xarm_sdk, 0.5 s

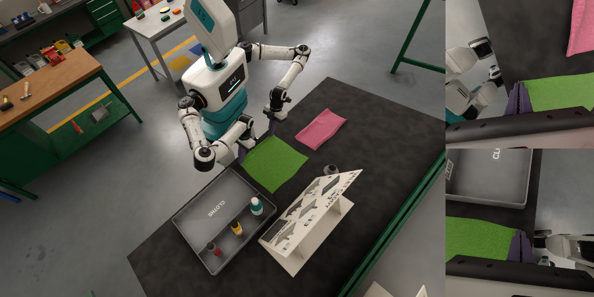R 284 -210 16, -4 -33 -94, -98 19 -2, 3. L 331 30 16, -4 -29 -96, 98 -19 2, 2. Base. Camera 779 -655 1044, -49 35 -80, 77 60 -21
right.set_servo_cartesian([283.5, -210.3, 16.2, -178.7, -19.1, -101.6])
right.set_gripper_position(18)
left.set_servo_cartesian([331.0, 29.8, 16.1, 178.9, 16.7, 78.7])
left.set_gripper_position(16)
base.move(0.0, 0.0, 0.0)

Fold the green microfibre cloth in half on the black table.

right.set_servo_cartesian([323.2, -220.1, 84.1, -179.3, -19.0, -101.3])
right.set_gripper_position(0)
left.set_servo_cartesian([372.7, 21.2, 85.4, 178.7, 16.1, 78.2])
left.set_gripper_position(0)
